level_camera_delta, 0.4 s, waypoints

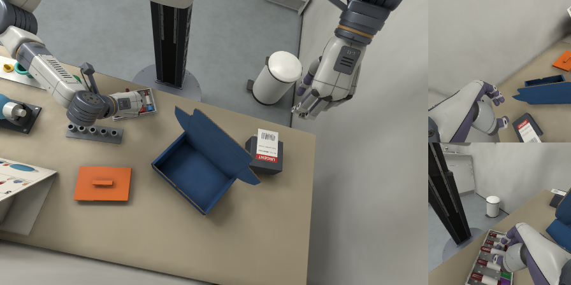R -160 762 399, -16 87 46, 97 5 23, 2, tips 15 35 124, 17 58 125, 7 45 62, -10 43 56, -22 42 51. L 256 398 238, 0 100 0, 21 0 98, 30, tips 15 -24 124, 24 -69 125, 7 -70 125, -10 -40 66, -21 -39 60. Camera 1612, 17 93 32, 98 -18 0

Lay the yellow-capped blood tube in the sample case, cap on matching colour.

R507507503513493497499t502509498i501492497m500500500r500500500l500500500 L500500500500500500500t500500499i500501500m500500500r500500500l500500499
